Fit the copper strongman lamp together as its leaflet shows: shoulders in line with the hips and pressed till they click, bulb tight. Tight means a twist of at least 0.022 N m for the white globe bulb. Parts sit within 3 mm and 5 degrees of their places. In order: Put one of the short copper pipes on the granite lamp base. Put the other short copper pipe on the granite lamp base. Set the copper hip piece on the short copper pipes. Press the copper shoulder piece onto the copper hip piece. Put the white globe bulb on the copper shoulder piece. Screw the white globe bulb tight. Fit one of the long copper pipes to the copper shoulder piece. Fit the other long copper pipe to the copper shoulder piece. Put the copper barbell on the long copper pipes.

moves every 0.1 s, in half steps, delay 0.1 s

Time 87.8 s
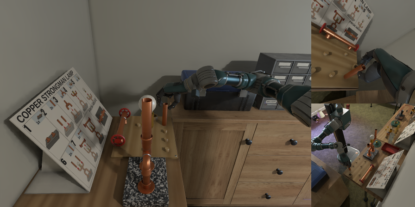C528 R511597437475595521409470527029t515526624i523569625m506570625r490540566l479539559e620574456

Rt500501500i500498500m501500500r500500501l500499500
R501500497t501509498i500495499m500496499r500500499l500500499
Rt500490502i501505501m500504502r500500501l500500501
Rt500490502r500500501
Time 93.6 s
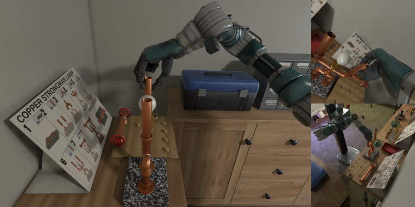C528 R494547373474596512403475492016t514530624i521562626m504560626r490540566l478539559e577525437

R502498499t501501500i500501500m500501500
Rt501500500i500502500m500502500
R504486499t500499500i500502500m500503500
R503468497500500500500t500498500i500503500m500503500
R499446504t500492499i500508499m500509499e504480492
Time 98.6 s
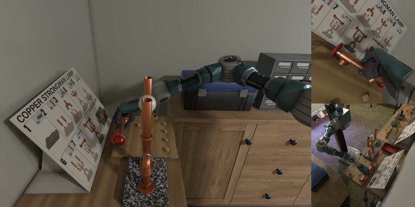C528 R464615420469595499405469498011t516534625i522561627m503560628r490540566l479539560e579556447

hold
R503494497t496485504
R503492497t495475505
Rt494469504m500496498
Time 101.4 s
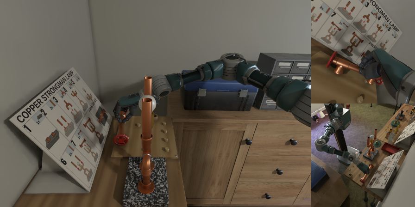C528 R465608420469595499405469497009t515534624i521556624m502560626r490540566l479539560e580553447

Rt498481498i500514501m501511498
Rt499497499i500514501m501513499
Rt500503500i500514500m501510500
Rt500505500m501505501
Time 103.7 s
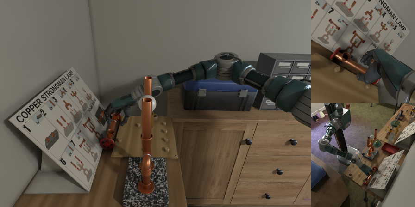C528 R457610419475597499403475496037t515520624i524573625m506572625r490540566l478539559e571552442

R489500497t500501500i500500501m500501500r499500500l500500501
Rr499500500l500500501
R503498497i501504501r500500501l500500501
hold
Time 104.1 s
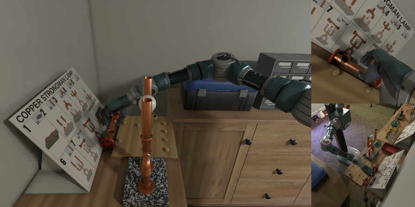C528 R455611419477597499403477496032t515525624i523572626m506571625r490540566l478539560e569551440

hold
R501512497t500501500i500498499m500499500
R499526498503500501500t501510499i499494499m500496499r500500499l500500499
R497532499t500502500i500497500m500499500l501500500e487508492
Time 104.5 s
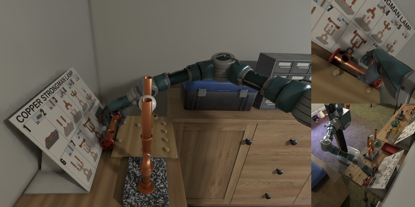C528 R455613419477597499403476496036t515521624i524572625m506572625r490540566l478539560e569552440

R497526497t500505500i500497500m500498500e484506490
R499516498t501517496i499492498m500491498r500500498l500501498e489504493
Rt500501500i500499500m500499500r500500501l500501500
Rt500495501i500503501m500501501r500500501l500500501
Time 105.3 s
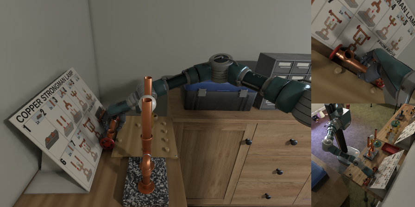C528 R454617419476597500403476495028t515525625i523568626m506568625r490540566l479539560e567553439

Rm498493500
Ri500494499m499495500
Rt500504500i500493498m499495499
Rt500505499i500492497m499493498
Rt500507499i500492497
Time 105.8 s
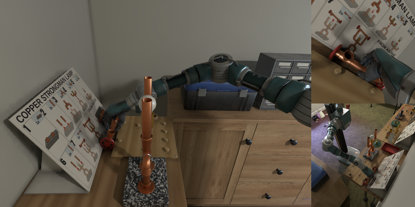C528 R453617419476597500403476495018t515528625i521561626m503561626r490540566l479539560e567553439

Rt501509499i500492497m501493497
Rt501511498m502494496
Rt501512497m503495496
hold
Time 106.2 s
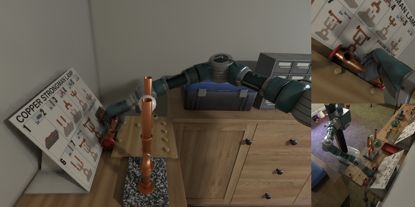C528 R453617419476597500403476495017t516528625i522560625m505560625r490540566l479539560e567553439

hold
hold
R505488496
R510476497
R521472500499498504500
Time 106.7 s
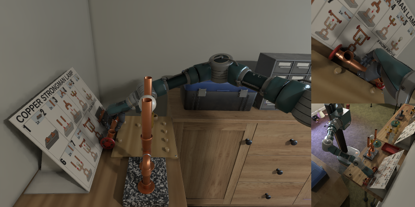C528 R454617419476597500403476495017t516529625i522561625m506561624r490540566l479539560e567553439

R530474503501498508500
R542486507501500510500
R548492506499500511500
R548500506499500511500
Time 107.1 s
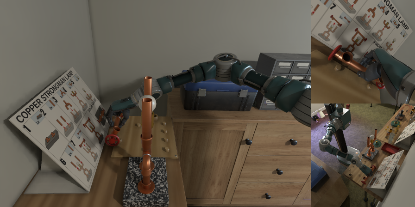C528 R459613420472596500404472495017t516528625i522560625m506560624r490540566l479539560e574553444

R541500504499500511500
R525500500
hold
hold
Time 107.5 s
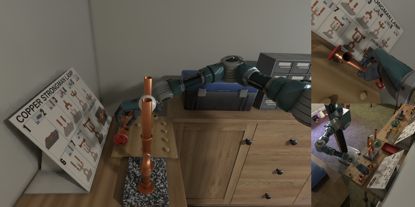C528 R466613422465594500406466495017t516528625i522560625m506560624r490540566l479539560e583556449

R503498497
hold
R506498498
R506504498497500499500
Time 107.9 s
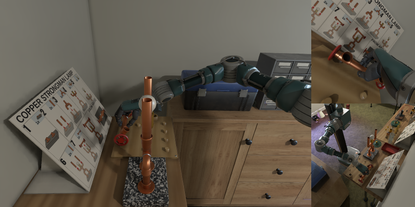C528 R466613421466594500406466495017t516528625i522560625m506560624r490540566l479539560e583556449

R506508498496502499500
hold
hold
hold
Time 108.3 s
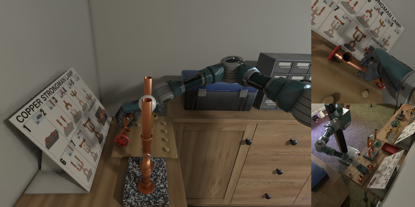C528 R467615421466594498406466496017t516528625i522560625m506560624r490540566l479539560e583557449

R504498499t499501500i500500501m499500501
R504498499501500497500t500501500i500499500m500499500
R506498500502500487500t500499500i500501500m500501500
R508500499502500474500t500499499i500501499m500502499
R510500499501500464500t500498500i500502500m500503500
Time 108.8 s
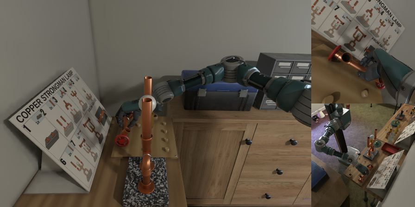C528 R467615422469595499405469496019t516526625i522561625m506561624r490540566l479539560e582556449

R512500498502500460500t500497500i500503500m500503500
R511496496502500460500t500493500i500509501m500508501
R511498496502500461500t500495499i501509500m500508501
R511498496502500461500t500498499
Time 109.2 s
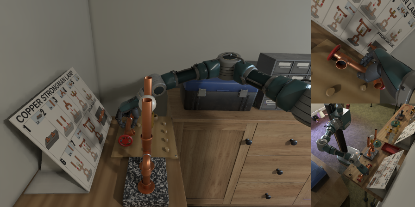C528 R470615422498600499400498496031t515521625i522568626m506568625r490540566l479539560e574551443

R512498498502500461500
R512498498502500461500i501501500
R512500498504500461500m501501500
R510500499504500461500
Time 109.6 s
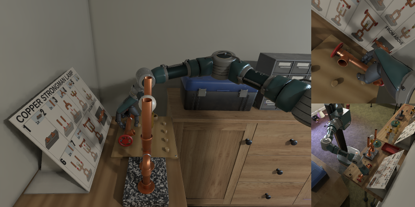C528 R473615422525597501403525496036t516521624i523572625m506572625r490540566l479539560e564549436

R510500497502500461500
R510500499501502464500
R510500499503502470500
R508500498502500480500
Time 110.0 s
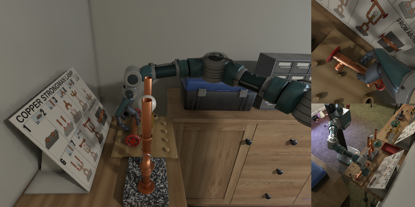C528 R475615422547588501412547497037t516520624i523572625m507572625r490540566l479539560e556549429

hold
R504498499
hold
hold
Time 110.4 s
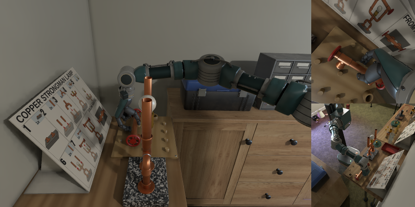C528 R476616422555584502416555497037t516520624i523572625m507572625r490540566l479539560e552550424

R508498499t500501500m500499500
R511496501501500502500t500510499i500496500m499496499r500500498l500500499
R511496501t499502500i500498500m500498500r500500499l501500500
Rt500507499i500496499m500496499l500500499
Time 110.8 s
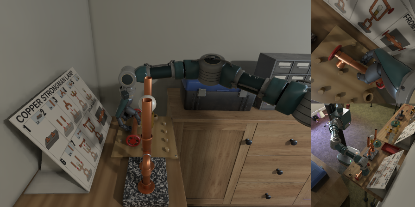C528 R477615422554584502416555497033t516523624i523571625m507571625r490540566l479539560e553550426

Rt500498500i500501500m500500501r500500501l500500501
Ri500501500
hold
Rt500505501i498491501m498492500
Rm498491500
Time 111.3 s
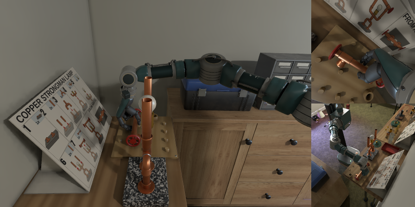C528 R478615422554584502416554497030t515524624i523570625m506569626r490540566l478539560e554550426

Ri498492500l500500499
Ri499496499m499495499
Rt501503499i499495498m499494498
Rt501505498i499494497m499493497
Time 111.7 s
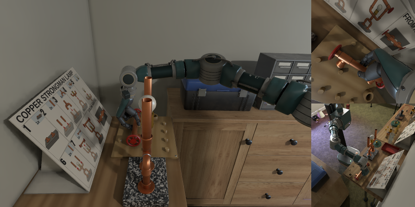C528 R477615422554584502416554497019t515528625i521562626m504562626r490540566l478539560e554550426

Rt501507497i499493496m500493496
Rt501510497m501494496
Rt501513497i500494498m502495497
Rt501515497i501495500m503497499
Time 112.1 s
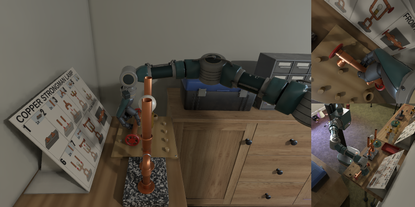C528 R478615422554584502416554497017t516527624i520560624m503559624r490540566l478539559e554550426

hold
hold
hold
hold
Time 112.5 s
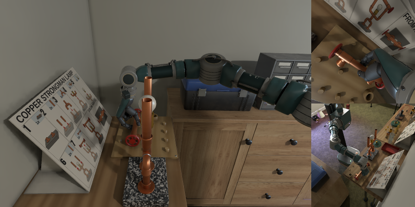C528 R478615422554584502416554497017t516530624i522562626m506562625r490540566l478539559e554550426

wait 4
R504484499
R504474499e498488494
R505464496501500508500
R507462496500498515500
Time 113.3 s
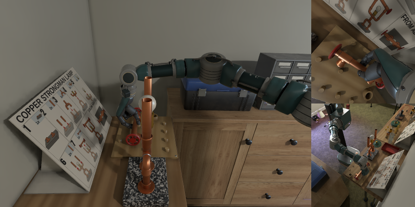C528 R478613422554584502416554497017t516530624i522562626m506562626r490540566l478539559e554549426

R510464497499498523500
R511470496499498530500
R511474496498498532500
R511476494498496532500
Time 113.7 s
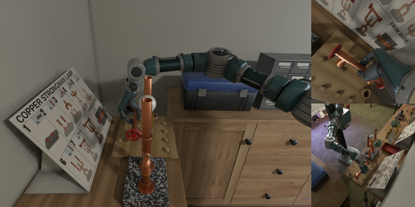C528 R478607422541591503409541496017t516530624i522562626m506562626r490540566l478539559e563545434

R511478494499496530500
R510480493500498525500
R507486496499498515500
hold
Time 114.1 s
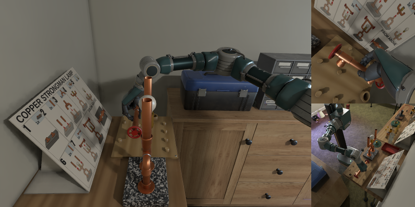C528 R479604421521598503403522494017t516530624i522562626m506562626r490540566l478539559e573546442

R502498499500500500500
hold
hold
R503476497e499486496
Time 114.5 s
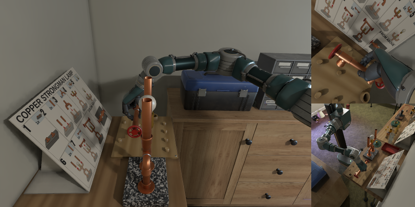C528 R479603421519598503402519494017t516530625i522562626m506562626r490540566l478539559e574547443

R503452497
R503422497
R501404497
R501390497
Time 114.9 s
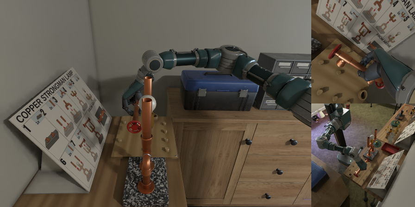C528 R479593421519598503402519494017t516530625i522562626m506562626r490540566l478539559e575542442

R501384497
R503384497e489458478
R503384497e490454474
R503384497e484454469
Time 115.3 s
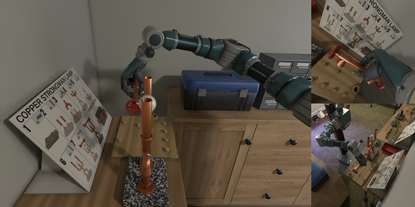C528 R479570421519598503402519494017t516530625i522562626m506562626r490540566l478539559e573534439

R501384497e480454464
R501386497e478452459
R503386497e478452452
R504384492501500502500e477450447
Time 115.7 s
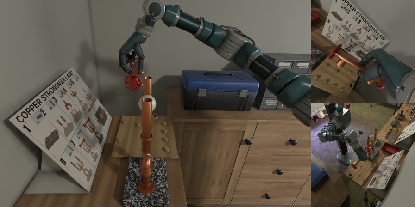C528 R479550421519598503402519494017t516530625i522562626m506562626r490540566l478539559e570527433

R505386484499500504500e480450445
R513400462499500511500e497458465
R522416436499500517500e518472490
R529446413500500525500e535490523
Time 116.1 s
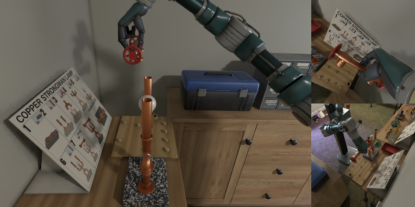C528 R479528418516599502401516494017t516530625i522562626m506562626r490540566l478539559e567517424

R533474399499502530500e542504539
R535496392500502532500e541512542
R536504390498500532500e531512532
R536506388498500532500e524508524
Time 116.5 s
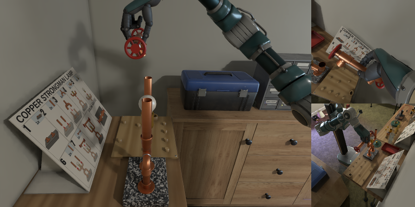C528 R484522399496600502400496495017t516530625i522562626m506562626r490540566l478539559e575516430

R534504388498500532500e517504513
R534504388498500532500e509496503
R534504390497500530500e503492497
R534506395497500530500e499486490
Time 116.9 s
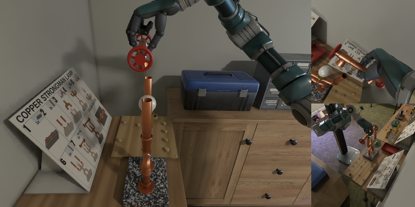C528 R490523377473596502404473495017t516530625i522562626m506562625r490540566l478539559e579516433

R532508404498500528500e495484485
R524518431498500520500
R514524460499500511500
R506520486499500504500
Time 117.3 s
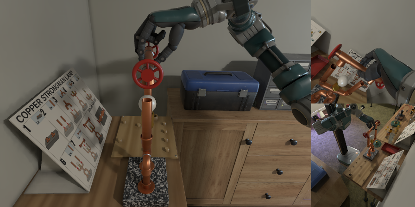C528 R495526357455589500411455495017t516529625i522562626m506562625r490540566l478539559e578513430

hold
hold
hold
hold
